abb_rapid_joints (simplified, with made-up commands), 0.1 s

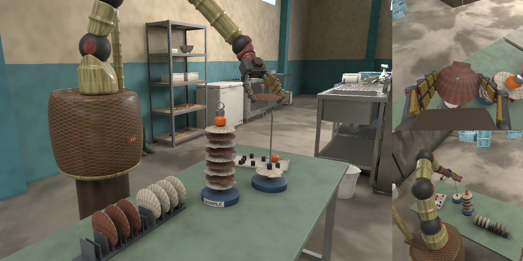R joints -27 21 42 74 -66 46 117, 725 149 357, 53 -47 -71, -65 -76 1, 103. Torso joints 374. Base. Camera 987 -879 490, -46 85 -24, 88 47 -2
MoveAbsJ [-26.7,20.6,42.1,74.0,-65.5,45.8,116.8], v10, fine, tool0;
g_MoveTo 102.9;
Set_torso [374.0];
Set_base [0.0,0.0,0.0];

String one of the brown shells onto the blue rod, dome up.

MoveAbsJ [-28.6,23.5,40.8,71.0,-64.1,46.8,116.0], v300, fine, tool0;
g_MoveTo 93.5;
